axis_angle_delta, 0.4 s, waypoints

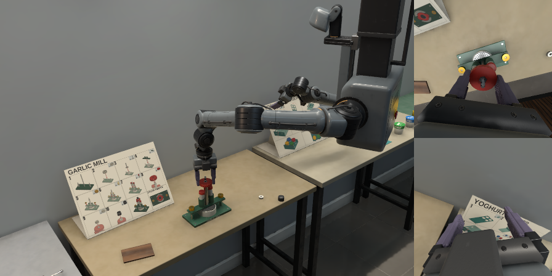R 514 -337 1140, 71 -40 -58, -3 -84 54, 94. L 562 344 991, 1 -1 -100, -78 -63 0, 56. Base. Camera -252 1641 1919, 47 -77 -43, -86 -51 -4

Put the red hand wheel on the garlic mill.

left position: 0.0 0.0 0.0; rotation: -0.74 0.64 0.23 0.1; gripper: 7.0
